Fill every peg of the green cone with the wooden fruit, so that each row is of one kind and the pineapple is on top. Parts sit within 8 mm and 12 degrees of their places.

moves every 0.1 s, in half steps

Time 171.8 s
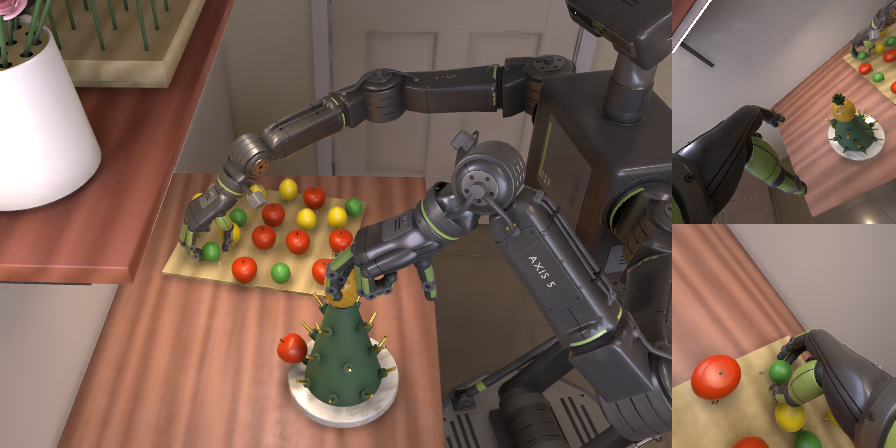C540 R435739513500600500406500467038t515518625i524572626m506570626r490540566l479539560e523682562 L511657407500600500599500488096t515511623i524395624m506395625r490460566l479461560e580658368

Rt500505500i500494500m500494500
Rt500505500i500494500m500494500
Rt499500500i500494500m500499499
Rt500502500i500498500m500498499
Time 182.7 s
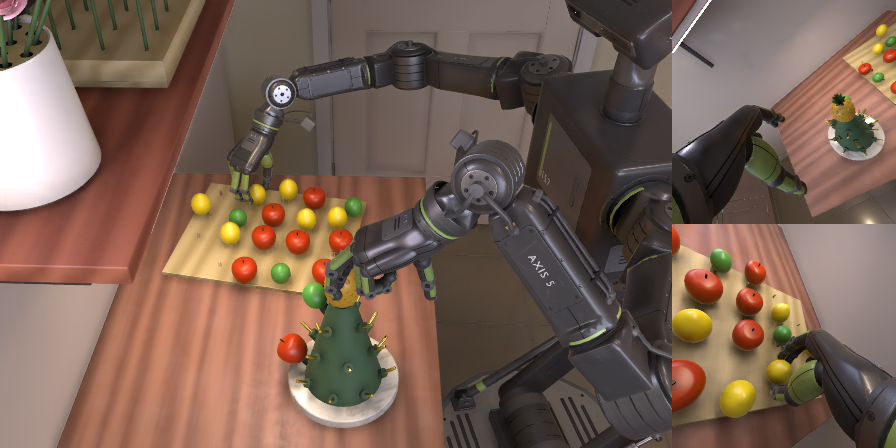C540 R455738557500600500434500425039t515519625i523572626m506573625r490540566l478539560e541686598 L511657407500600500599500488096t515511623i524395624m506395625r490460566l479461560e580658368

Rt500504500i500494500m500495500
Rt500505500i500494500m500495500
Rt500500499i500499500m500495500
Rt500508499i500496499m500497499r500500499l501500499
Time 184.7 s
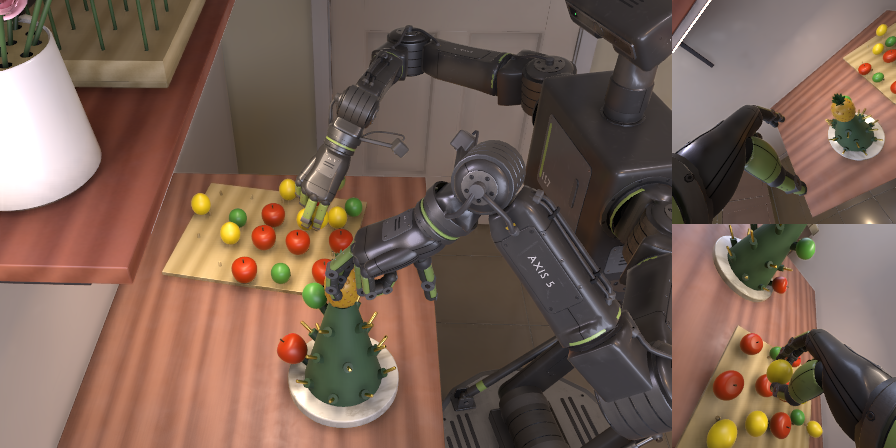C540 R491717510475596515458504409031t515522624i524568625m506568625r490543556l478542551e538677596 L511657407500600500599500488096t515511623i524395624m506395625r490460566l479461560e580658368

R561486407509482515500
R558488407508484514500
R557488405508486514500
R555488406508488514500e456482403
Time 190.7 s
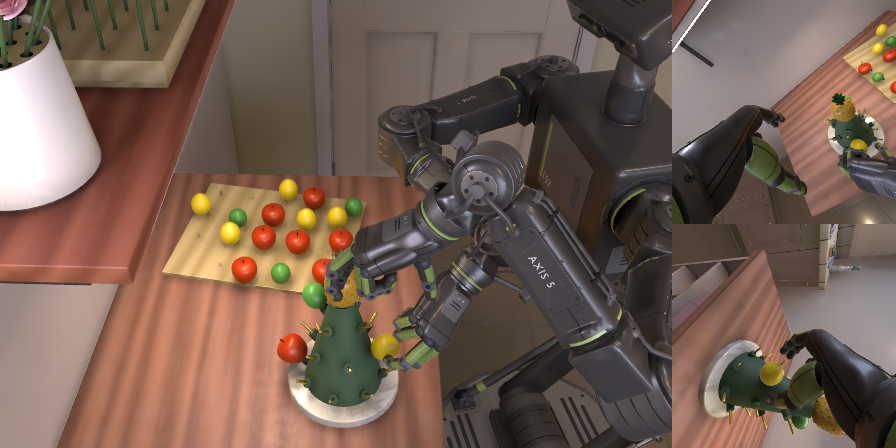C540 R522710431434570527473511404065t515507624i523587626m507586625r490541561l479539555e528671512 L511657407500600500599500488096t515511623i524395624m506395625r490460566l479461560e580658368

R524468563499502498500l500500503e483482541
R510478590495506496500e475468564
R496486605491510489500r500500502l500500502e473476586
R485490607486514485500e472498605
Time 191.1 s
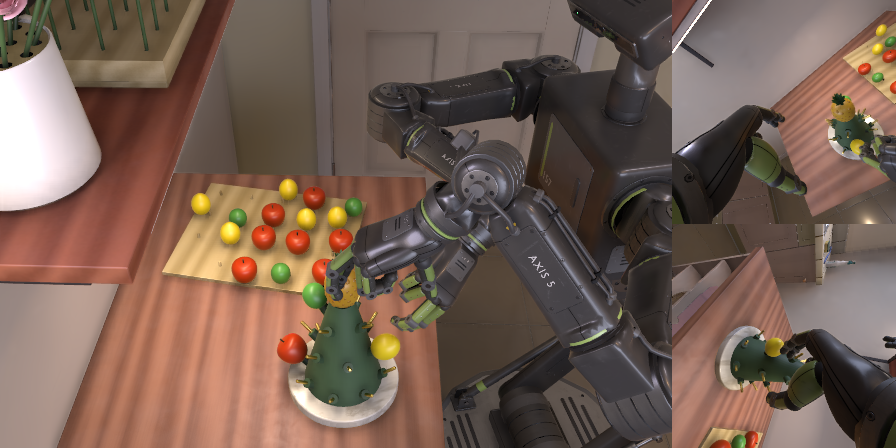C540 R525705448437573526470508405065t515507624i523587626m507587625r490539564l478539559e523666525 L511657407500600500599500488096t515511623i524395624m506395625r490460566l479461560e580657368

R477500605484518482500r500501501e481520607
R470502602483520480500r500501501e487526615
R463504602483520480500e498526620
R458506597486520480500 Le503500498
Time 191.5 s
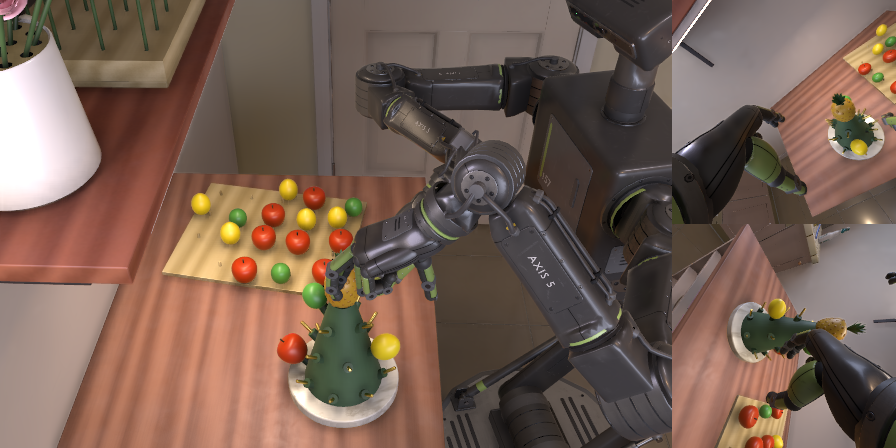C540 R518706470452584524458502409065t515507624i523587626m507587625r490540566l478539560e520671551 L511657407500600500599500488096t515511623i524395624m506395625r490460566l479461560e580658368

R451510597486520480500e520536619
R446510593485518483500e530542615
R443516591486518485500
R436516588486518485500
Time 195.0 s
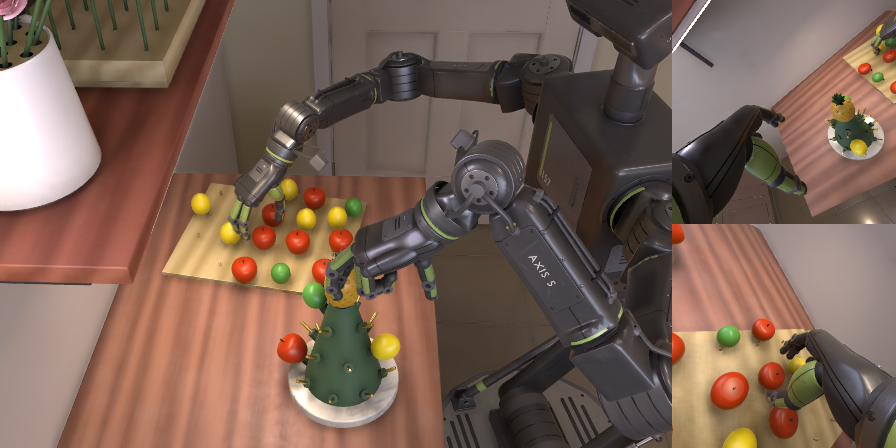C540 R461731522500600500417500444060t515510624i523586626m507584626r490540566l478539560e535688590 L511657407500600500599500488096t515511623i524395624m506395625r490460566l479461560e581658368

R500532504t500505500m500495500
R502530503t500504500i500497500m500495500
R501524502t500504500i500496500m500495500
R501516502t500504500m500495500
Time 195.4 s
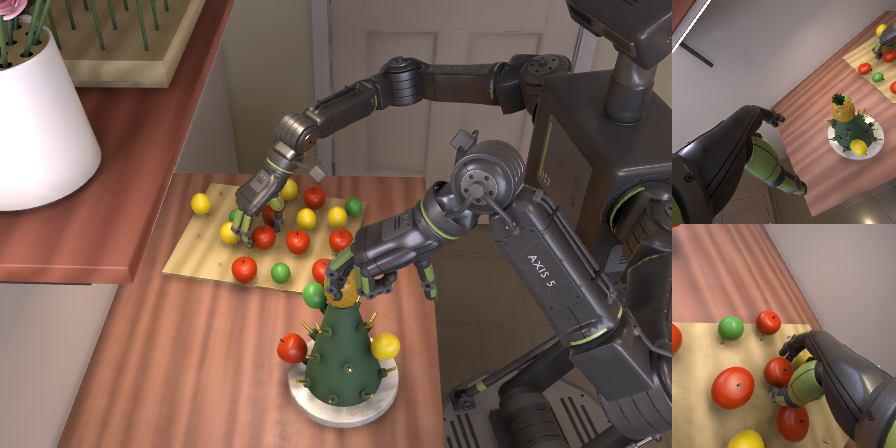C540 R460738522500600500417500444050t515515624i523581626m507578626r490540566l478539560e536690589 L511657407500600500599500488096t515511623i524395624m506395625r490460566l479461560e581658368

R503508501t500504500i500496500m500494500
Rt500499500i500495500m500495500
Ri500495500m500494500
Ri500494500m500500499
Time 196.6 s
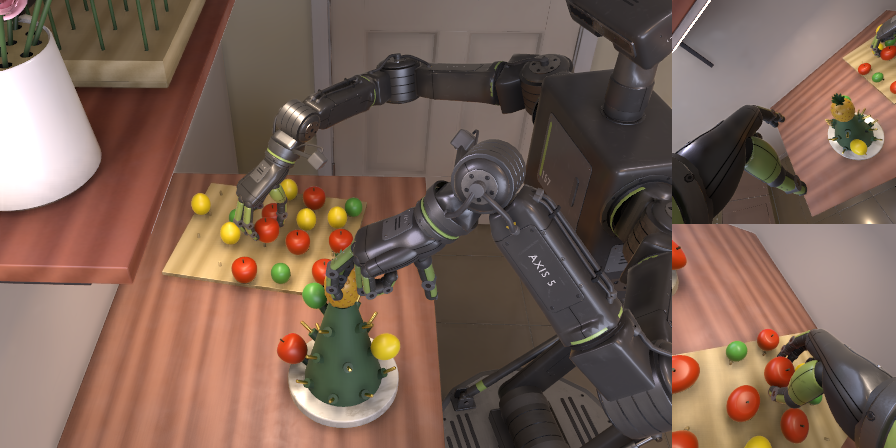C540 R464727514507600493413503451041t515516624i524573626m506571625r490540562l479540557e534688587 L511657407500600500599500488096t515511623i524395624m506395625r490460566l479461560e581658368

R526486435483522480500t501517497i499491498m500492498r500500497l500500498e481498469
R529492431481522481500t501514498i499492498m500493498r500500497l500500498e482504466
R529496429481520481500l500500498e484508465
R532498425480520479500r500501497l500501498
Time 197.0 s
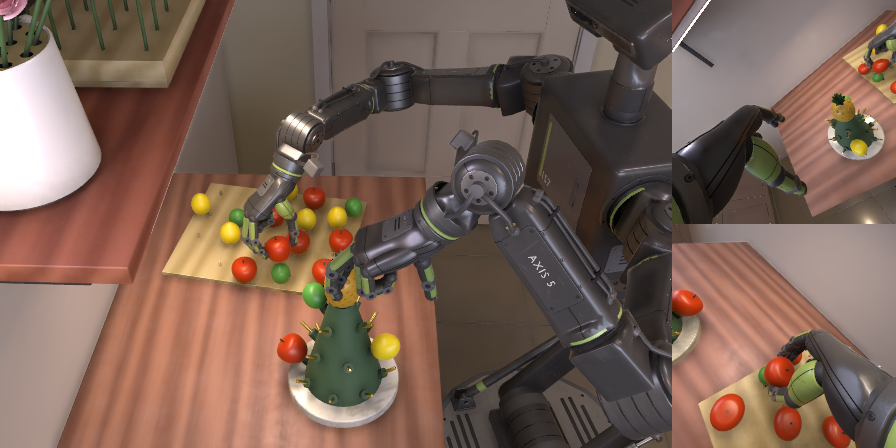C540 R470726499520596478407511464041t515516624i524572625m507571625r490540559l479540554e530688580 L511657407500600500599500488096t515511623i524395624m506395625r490460566l479461560e581658368

R532500422480522479500i499492499l500501498
R532502422481522481500
R532500425481520481500r499501499l500501498
R530498430481518481500
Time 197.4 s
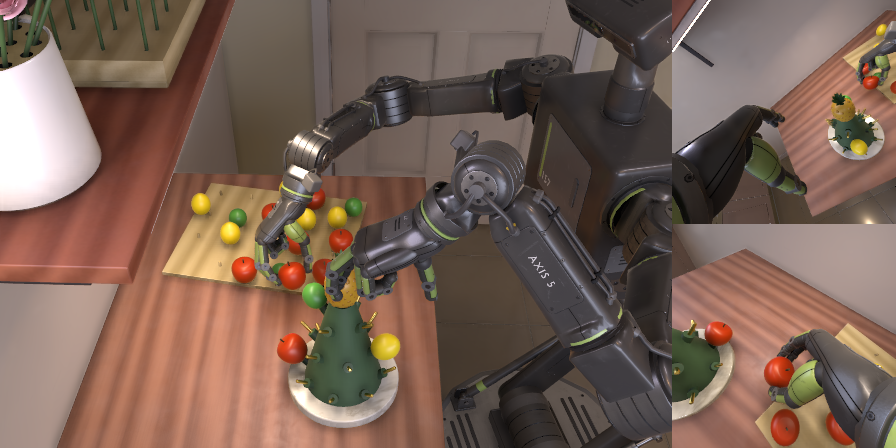C540 R477726481529588461405521477041t515516624i524573626m507571625r490541557l478541552e527692572 L511657407500600500599500488096t515511623i524395624m506395625r490460566l479461560e581658368

R526498435480520482500
R523498444480520482500r500501499
R519492458480518482500
R515490470480516482500e501510490
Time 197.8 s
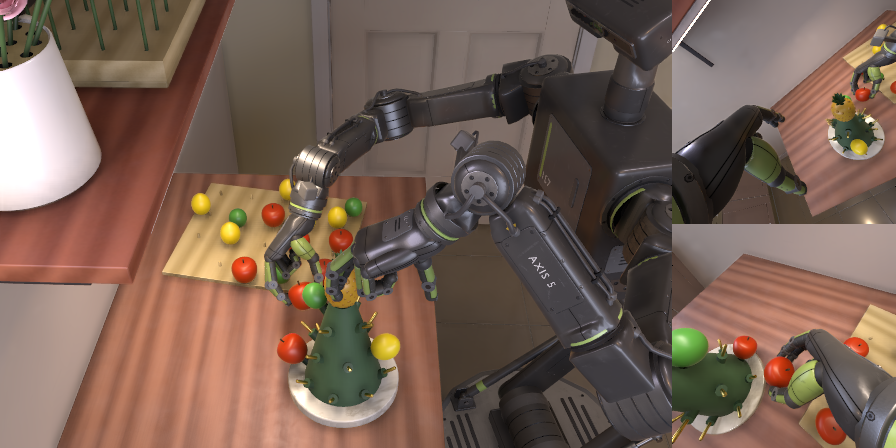C540 R482725469534576445406532487041t515516624i524573626m507571625r490542556l478541551e527696566 L511657407500600500599500488096t515511623i524395624m506395625r490460566l479461560e581658368

R511496479485512486500
R509502488491506493500
R506504494496502498500
R504500500497502499500
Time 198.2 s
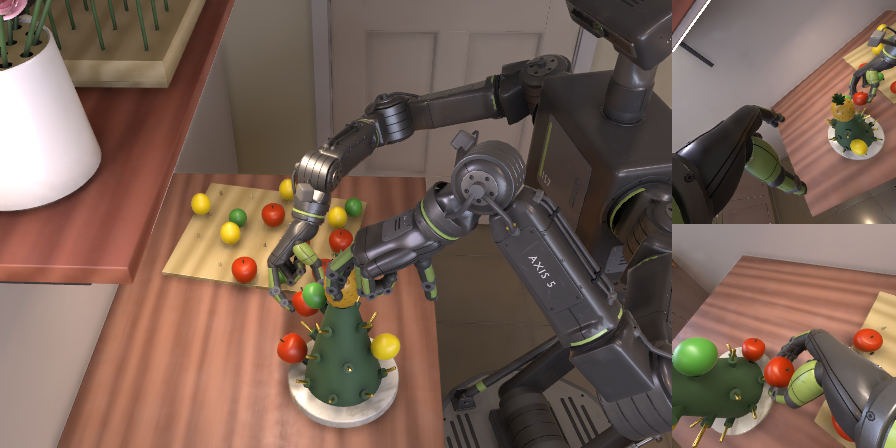C540 R483725466535571439408537489041t515516624i524573626m507571625r490542556l478541551e527698565 L511657407500600500599500488096t515511623i524395624m506395625r490460566l479461560e581658368

hold
hold
R501498502
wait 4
R506504499502498499500
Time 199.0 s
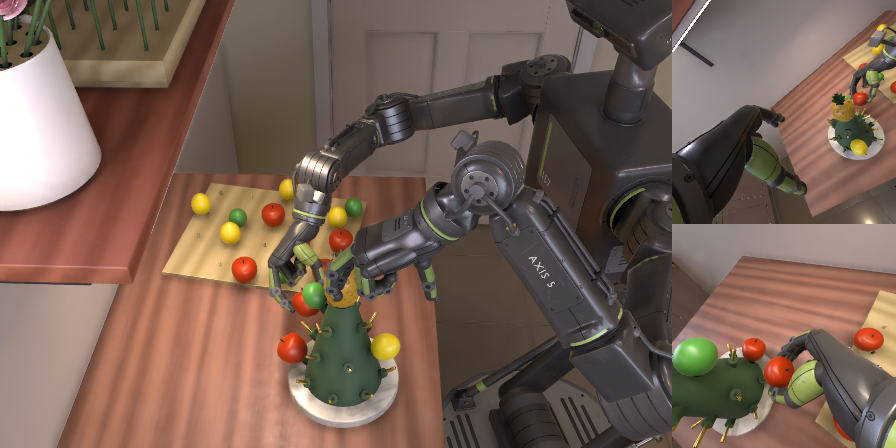C540 R483725466535571439408537489041t515516624i524573626m507571625r490542556l478541551e527698565 L511657407500600500599500488096t515511623i524395624m506395625r490460566l479461560e581658368

R508510493
R508510490
R508510490
R509510492
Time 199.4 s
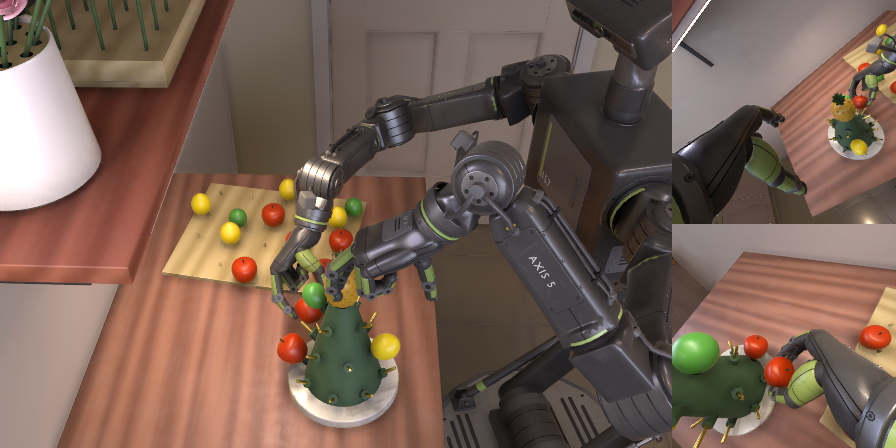C540 R485728464536571440408537489041t515516624i524573626m507571625r490542556l478541551e527699563 L511657407500600500599500488096t515511623i524395624m506395625r490460566l479461560e581658368

R509510492
R508510490
R508512490t502516498i498492498r500501499
R508512490t502515498
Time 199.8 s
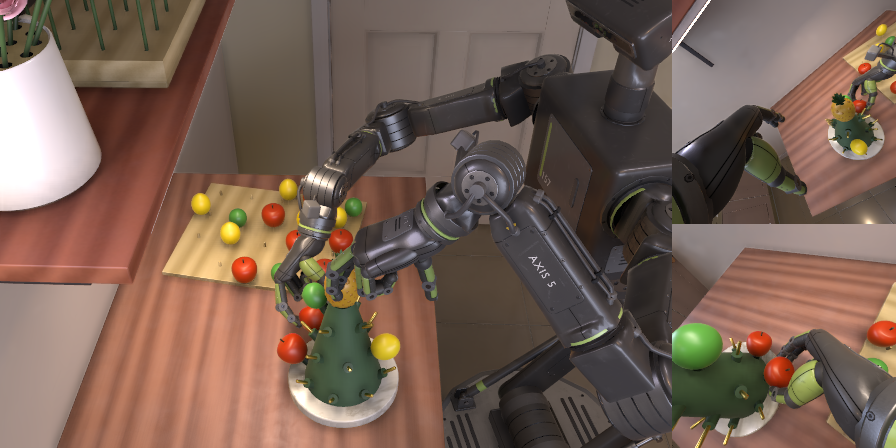C540 R486731461536571440408537489041t515516624i524572626m507571625r490542556l478541551e528701561 L511657407500600500599500488096t515511623i524395624m506395625r490460566l479461560e581658368

R508510490
R506506494
hold
hold
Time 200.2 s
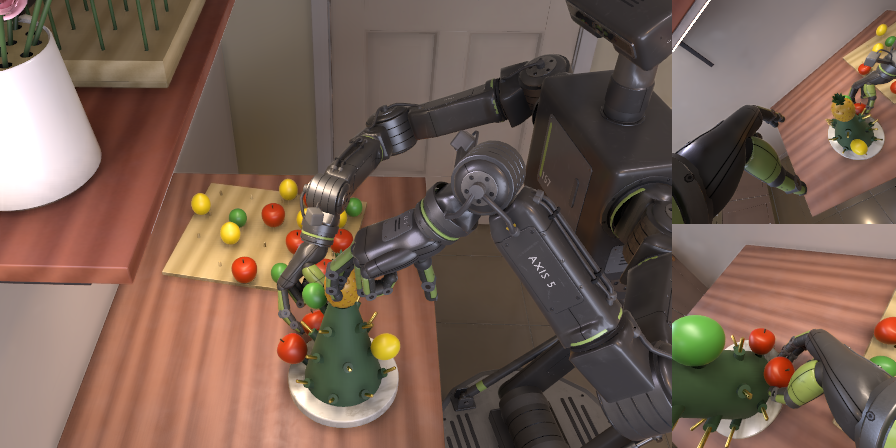C540 R487733460536571440408537489041t516515624i523572625m507571625r490543556l478541551e528702560 L511657407500600500599500488096t515511623i524395624m506395625r490460566l479461560e580658368

hold
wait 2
R500498504
hold
R500498504
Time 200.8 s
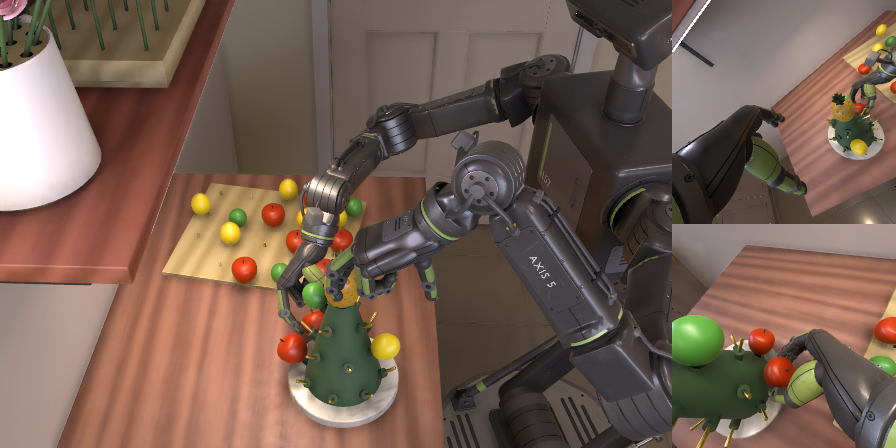C540 R487733460536571440408537489041t516515624i523572625m507571625r490543556l478541551e528702561 L511657407500600500599500488096t515511623i524395624m506395625r490460566l479461560e580658368

hold
Rt499515498i499493499
hold
hold
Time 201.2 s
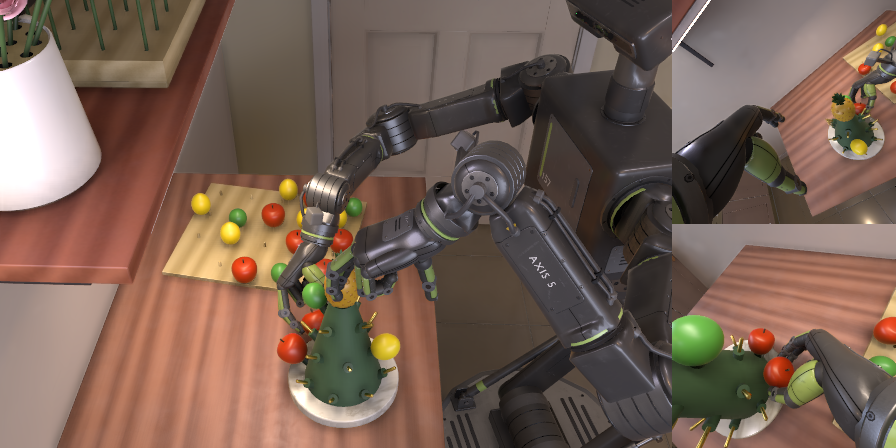C540 R487732460536571440408537489041t516515624i523573625m507571625r490543556l478541551e528702561 L511657407500600500599500488096t515511623i524395624m506395625r490460566l479461560e580658368

Rt499516497i499492498
Rt500517497
Rt500508499i500496499m500497499
R500496504t500499500i500501500m500501500
Rt500498500i500503500m500502500
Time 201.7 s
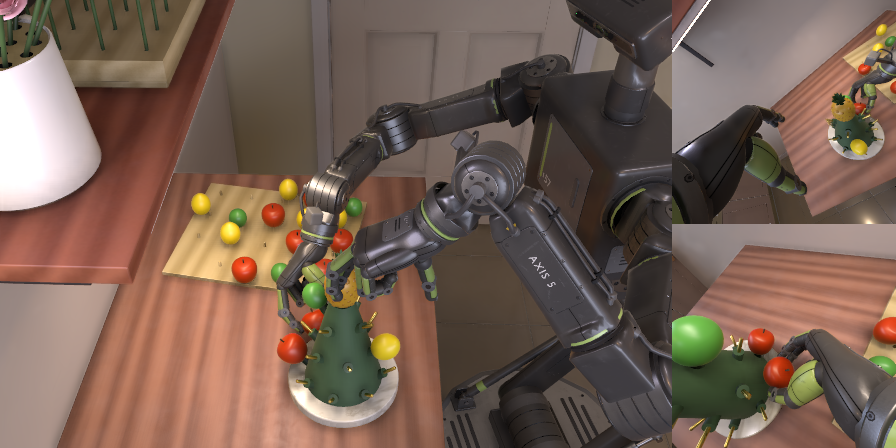C540 R487732460536571440408537489043t516514624i524573625m507572625r490543556l478541551e528702561 L511657407500600500599500488096t515511623i524395624m506395625r490460566l479461560e580658368

R499494505t500496500i499505500m500504500
Rt500492500i500510500m500511500r500498502l500499501
R500492504t500494500r500499504l500499503
R497486511t499499500r500497505l501497504
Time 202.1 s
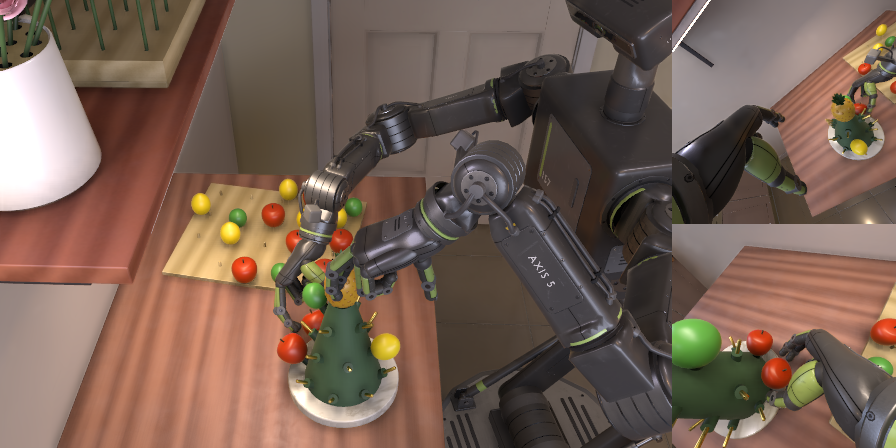C540 R486732461536571440408537489060t516507624i523583625m507582625r490541558l478540553e528701561 L511657407500600500599500488096t515511623i524395624m506395625r490460566l479461560e580658368

R492474521r500499506l501499506
R483466534m500501500l500500504
R475460548r500500504l500500503
R469464561509502504500t500501500l500500502
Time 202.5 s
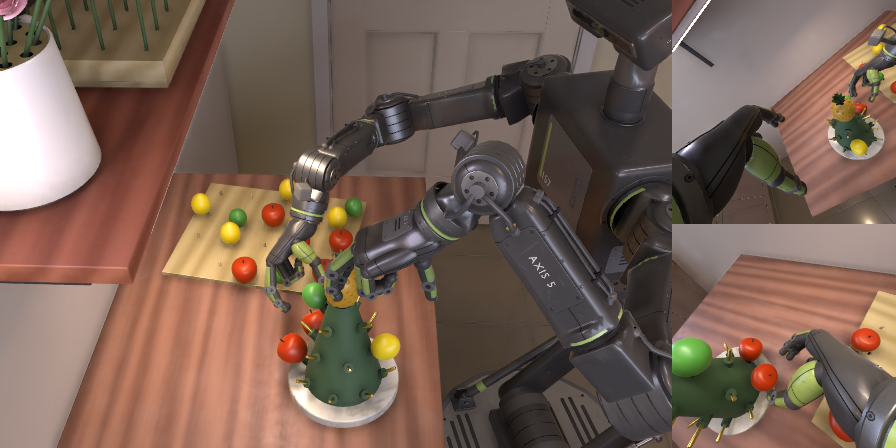C540 R482725469536572440408537489059t515509624i524584625m507583625r490540564l478539558e528698565 L511657407500600500599500488096t515511623i524395624m506395625r490460566l479461560e580658368

R464472568521506511500r500500502
R462484569528508516500e495462522
R462492569530508519500r500500501e493464516
R459498571532506518500e495466515
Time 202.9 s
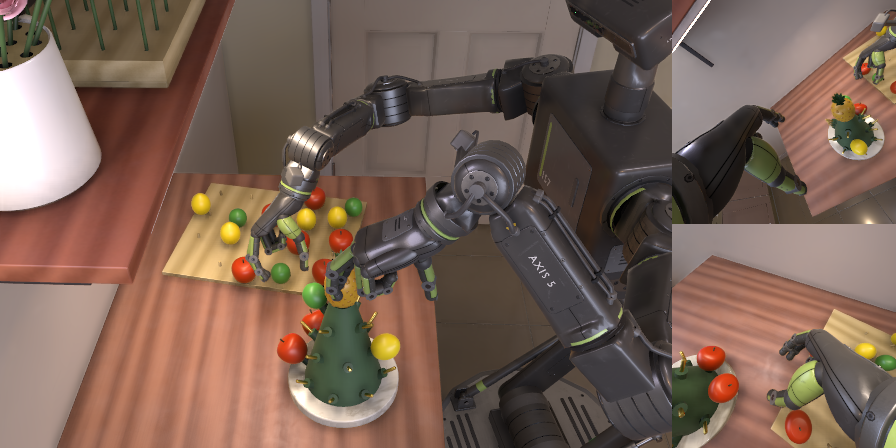C540 R472723484523586455404526501058t515510624i524584625m507583625r490540566l478539559e527691570 L511657407500600500599500488096t515511623i524395624m506395625r490460566l479461560e581658368

R455500576534504517500
R450502579533500515500
R447504583531496516500
R446504584528492516500
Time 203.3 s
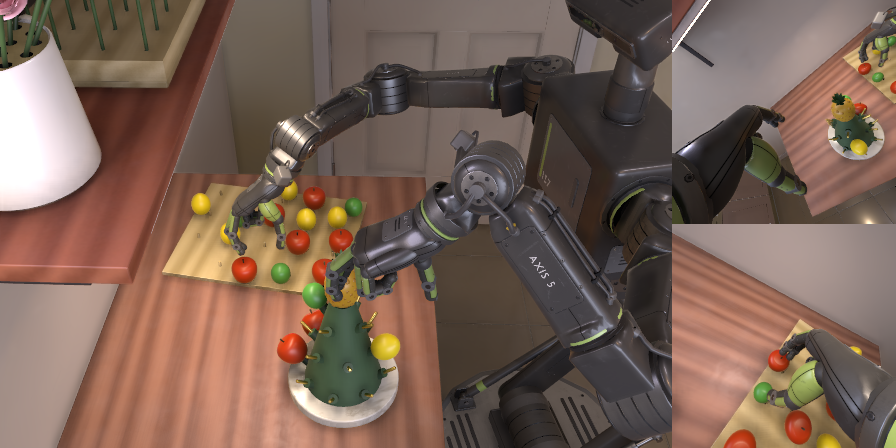C540 R460724502512596477401514505058t515510624i524584625m507583625r490540566l478539559e526685573 L511657407500600500599500488096t515511623i524395624m506395625r490460566l479461560e581658368

R447506583528490516500
R450504579525488515500
R453504573525484515500
R458506565519486512500
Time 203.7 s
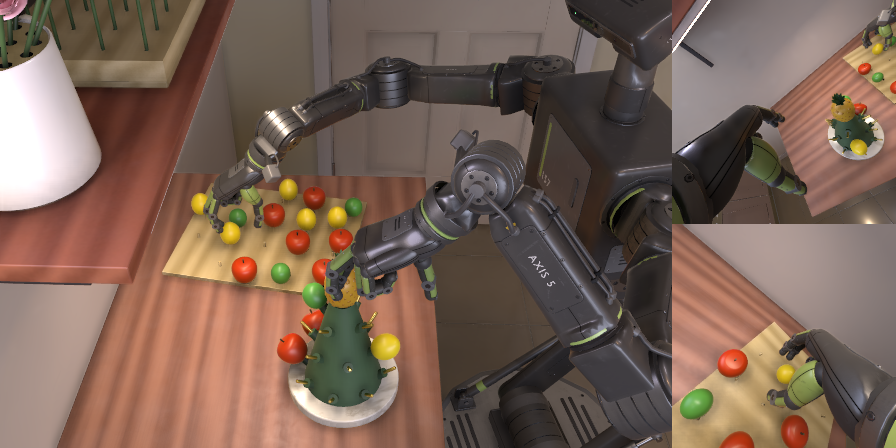C540 R449726519503600496400503496058t515510624i524584625m507583625r490540566l478539559e527683576 L511657407500600500599500488096t515511623i524395624m506395625r490460566l479461560e581658368

R463508555512492509500e502492508
R474512542506496506500
R484516524502498503500
R496516512
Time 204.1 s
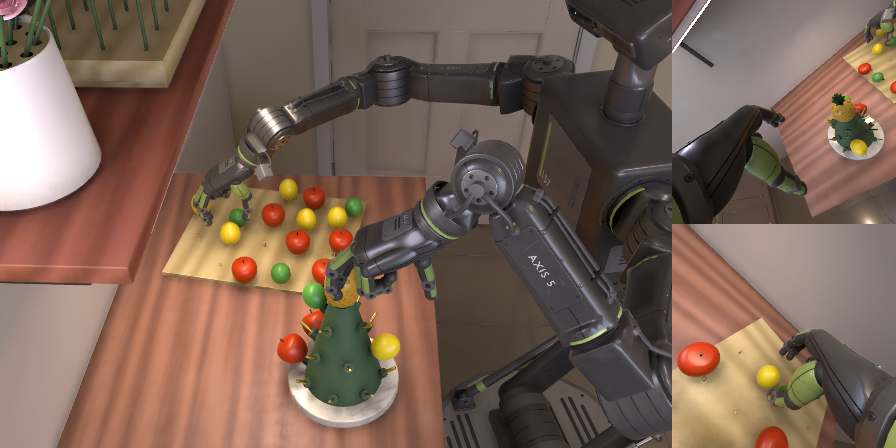C540 R443729527500600500400500493058t515510624i524584625m507583625r490540566l478539559e528683578 L511657407500600500599500488096t515511623i524395624m506395625r490460566l479461560e581658368

R500508504
hold
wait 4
R502498499
hold
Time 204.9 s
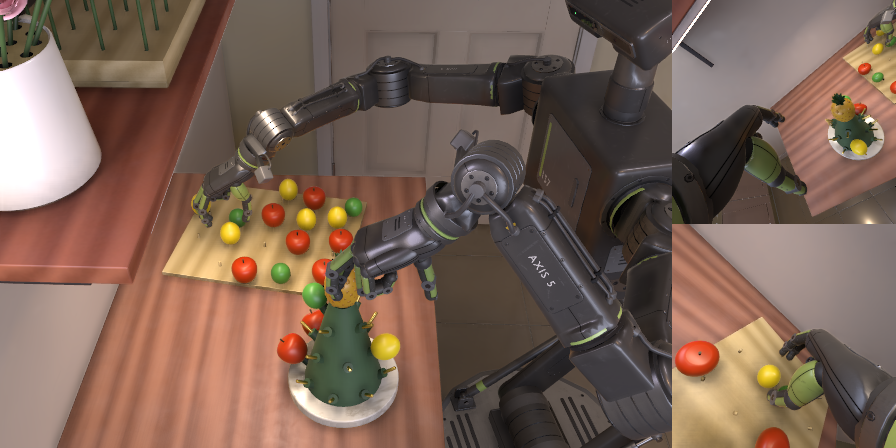C540 R443730527500600500400500493058t515510624i524584625m507583625r490540566l478539559e528684578 L511657407500600500599500488096t515511623i524395624m506395625r490460566l479461560e581658368

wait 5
R503498501
hold
R503500501t500505500i500495500m500495500
R504514500
R504526500t500505500i500495500m500495500
R504532500t500504500i500495500m500495500
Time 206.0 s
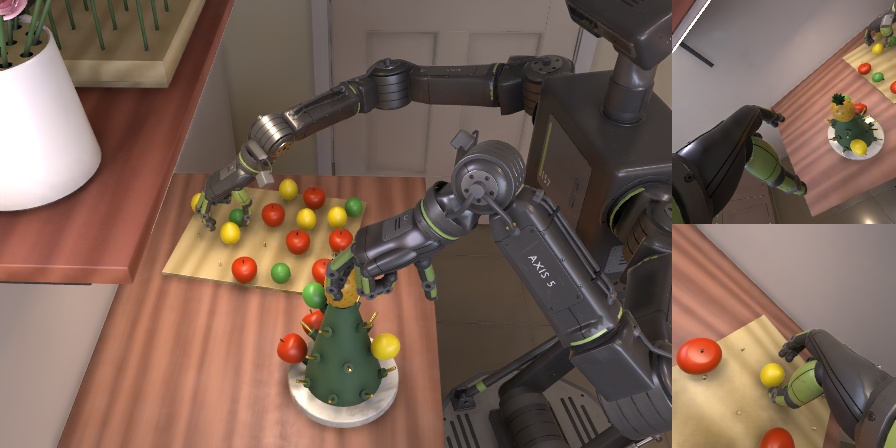C540 R443733526500600500400500493049t515514624i524579625m507578625r490540566l478539559e528685577 L511657407500600500599500488096t515511623i524395624m506395625r490460566l479461560e581658368

R503528501t500504500i500495500m500495500
R503522501t500504500i500495500m500495500
R503512501t500504500i500495500m500495500
R503506501t500504500i500495500m500495500
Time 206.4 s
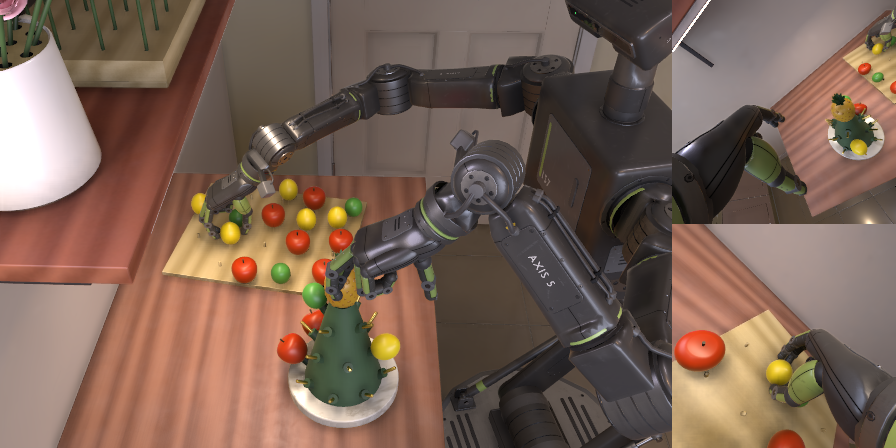C540 R443738526500600500400500493039t515519624i524573625m507572625r490540566l478539559e528688577 L511657407500600500599500488096t515511623i524395624m506395625r490460566l479461560e581658368

Rt500504500i500495500m500495500
Rt500501500i500495500m500495500
Rt500504500i500498500m500499500
Rt500511498i499496499m499496499r500500498l501500499
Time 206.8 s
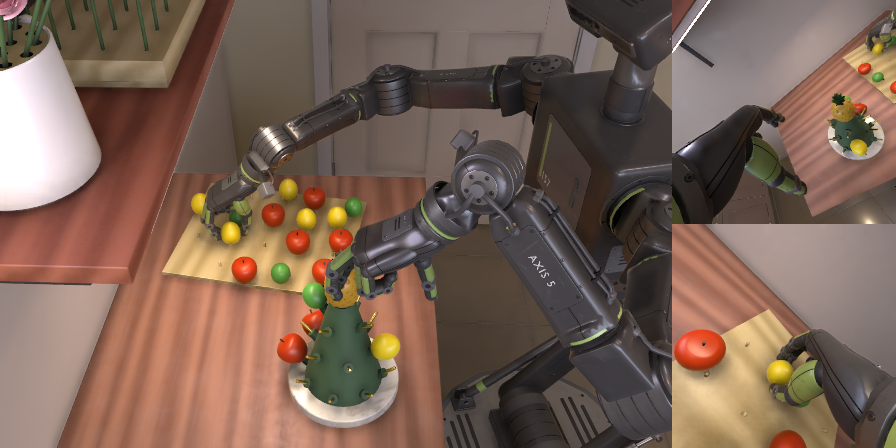C540 R443739526500600500400500493035t515520625i524570626m507569626r490540566l478539559e528688577 L511657407500600500599500488096t515511623i524395624m506395625r490460566l479461560e581658368

Rt501519496i499493498m499493497r500500497l501500497
Rt501520495i499491498m499492497
R501494502t502520495i499490497m500490496r500500497
R501478502m500490497r500500497l501500498
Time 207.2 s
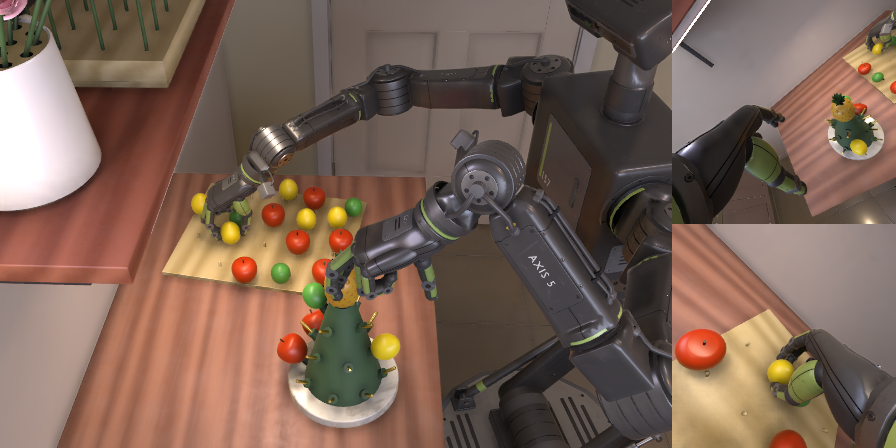C540 R443739526500600500400500493031t515523624i524569625m506569625r490540563l479539556e528688577 L511657407500600500599500488096t515511623i524395624m506395625r490460566l479461560e581658368

R503462498l501501498
R515454486497498499500t501519495r500500497l500501498
R527454472493498500500
R541466456483496503500r500501497l500500498
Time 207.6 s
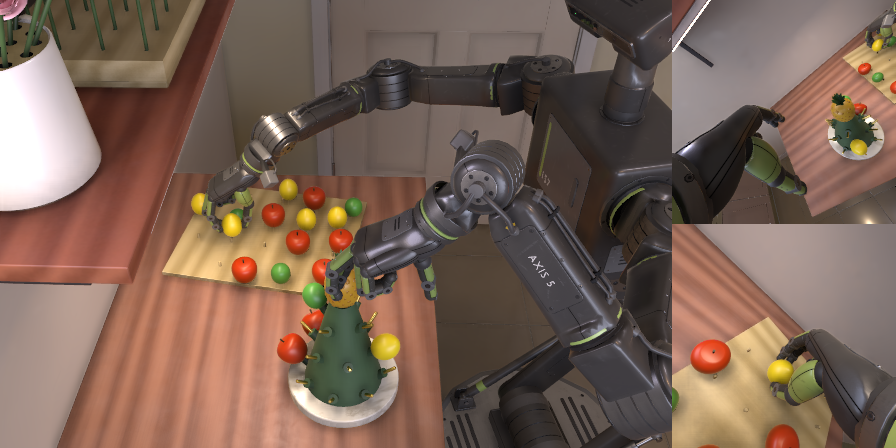C540 R446730523500600498400500492031t516522624i524569625m506569625r490540559l479540554e528685578 L511657407500600500599500488096t515511623i524395624m506395625r490460566l479461560e581658368

R555480444474494504500e513506525
R562488437472494503500l500501498
R561488435469492502500
R565488433469492502500r499501499
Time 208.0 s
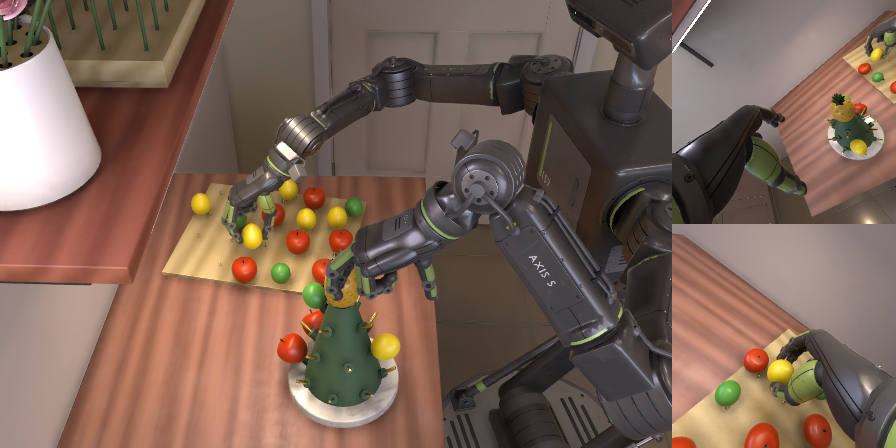C540 R458727509498597478401495488031t516522624i524569625m506569625r491541557l479541552e532688584 L511657407500600500599500488096t515511623i524395624m506395625r490460566l479461560e581658368

R568484431472492503500
R566480432473490502500
R566478432473490502500t500519495r500501499l500501499
R566474432473490502500
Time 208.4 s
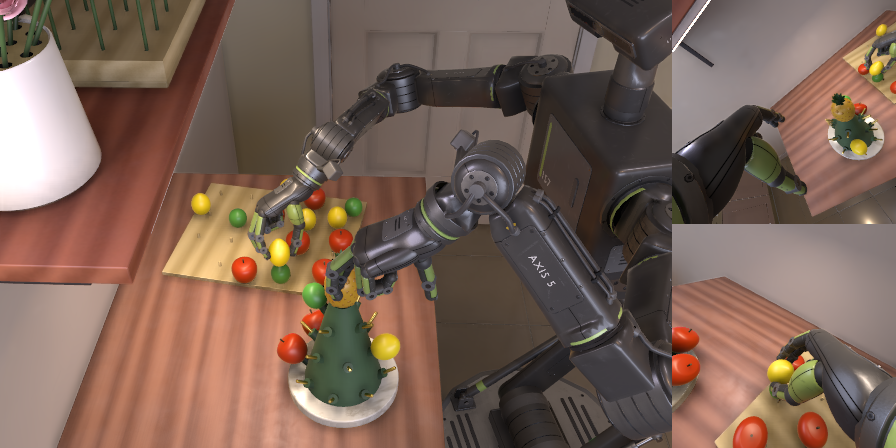C540 R472723493498591458402490483031t515522624i524569625m506569625r490542557l478542551e534693586 L511657407500600500599500488096t515511623i524395624m506395625r490460566l479461560e581658368

R566470432475488501500e501514495
R562464437475486501500e500510493
R560462441477486500500e499512491
R552460447477486500500
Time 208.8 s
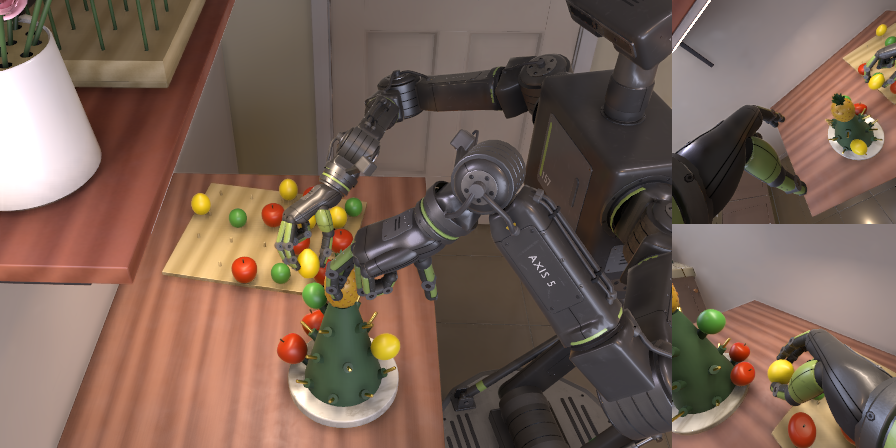C540 R486715479502581442404485477031t515522624i524569625m506569625r490542556l478542551e535696584 L511657407500600500599500488096t515511623i524395624m506395625r490460566l479461560e580658368

R545464454478486499500
R539468460478486499500
R530478465483488499500
R518494473490494499500
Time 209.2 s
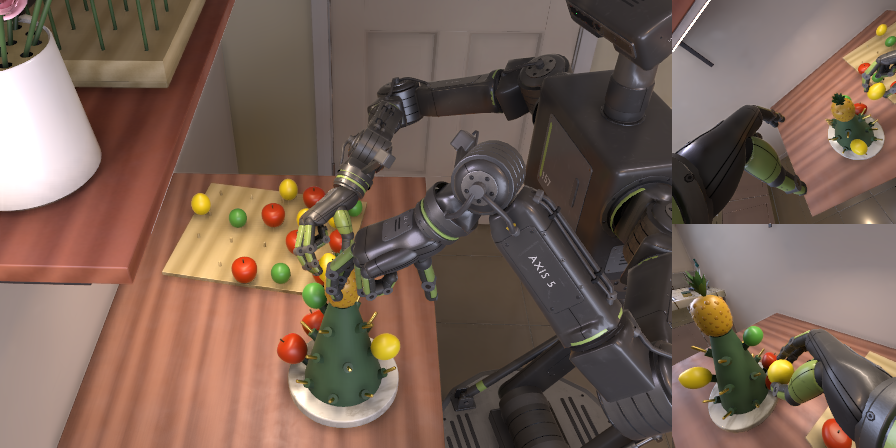C540 R494709469508572431406482470031t515522624i524569625m506569625r490542556l478542551e534699582 L511657407500600500599500488096t515511623i524395624m506395625r490460566l479461560e580658368

R509506480
R504508488
hold
hold
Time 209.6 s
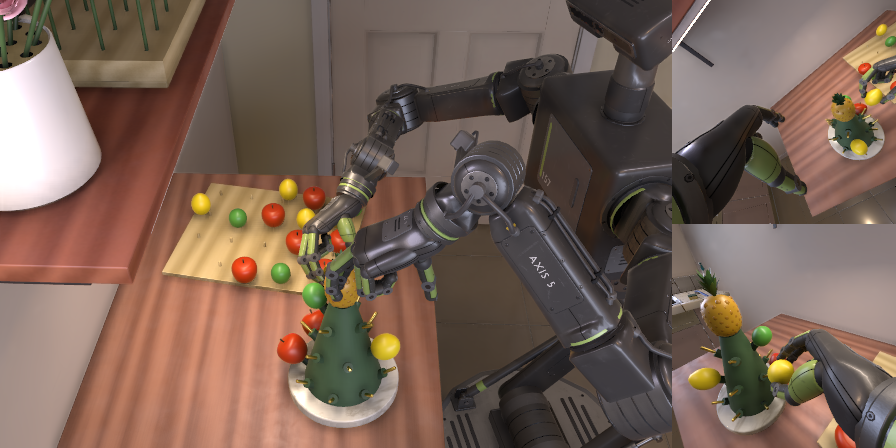C540 R496710466509571430406482470031t515522624i524569625m506569625r490542556l478542551e534701579 L511657407500600500599500488096t515511623i524395624m506395625r490460566l479461560e580658368

hold
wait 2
R500498504
hold
Rt502519495i498491498m500489496r500501500
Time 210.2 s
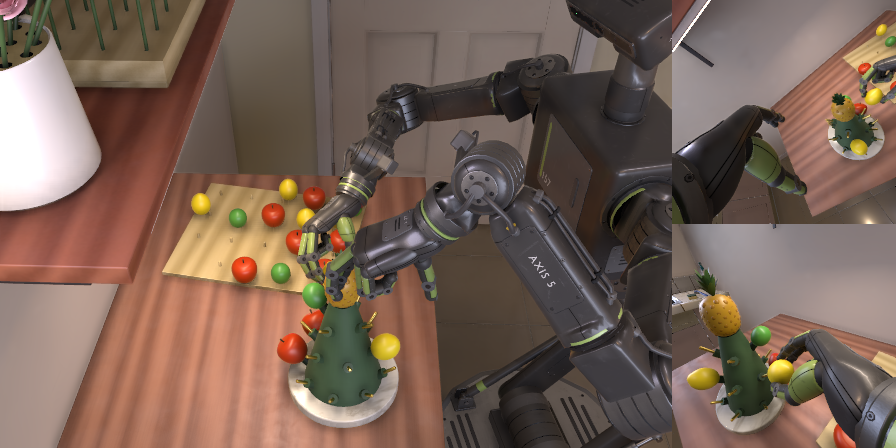C540 R495710466509571430406482470031t515522624i524569625m506569625r490542556l478542551e534701580 L511657407500600500599500488096t515511623i524395624m506395625r490460566l479461560e580658368

hold
hold
hold
hold
hold
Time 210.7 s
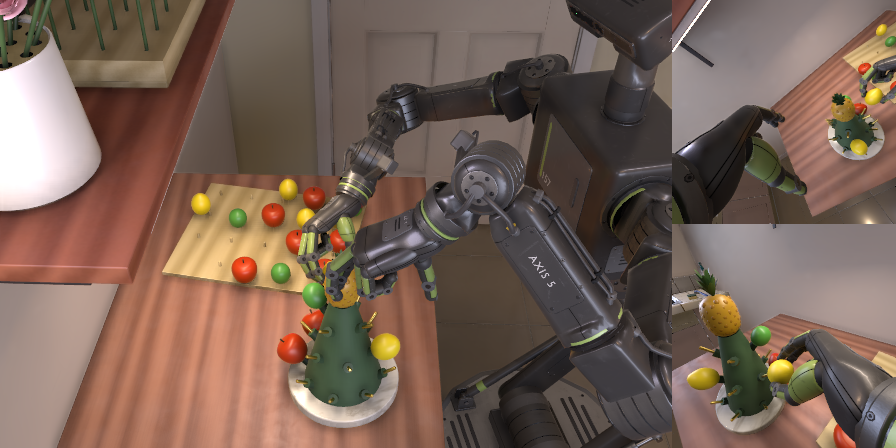C540 R495710466509571430406482470031t516522624i523569625m506569625r490543556l478542551e534701580 L511657407500600500599500488096t515511623i524395624m506395625r490460566l479461560e580658368

R502500492498500501500
R502504485
R502508485
R503510489
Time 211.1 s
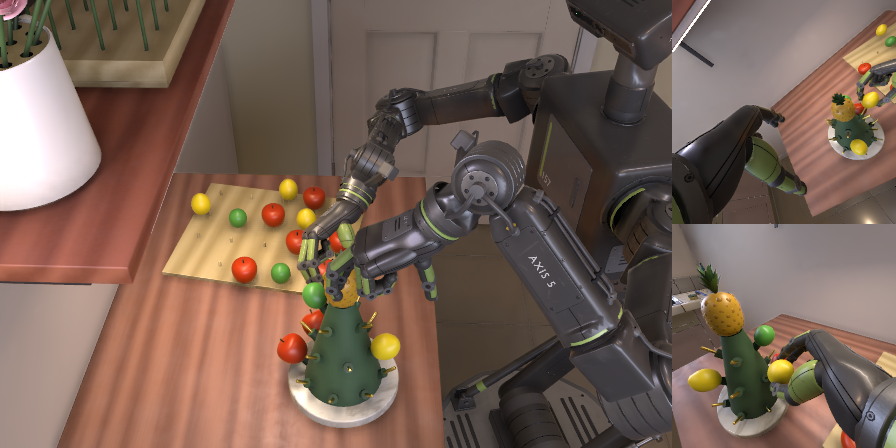C540 R495712463509571430407481470031t516522624i523569625m506569625r490543556l478542551e534702577 L511657407500600500599500488096t515511623i524395624m506395625r490460566l479461560e580658368

R504510491
R504510491t500519495i499490498
R505510490
R504512488
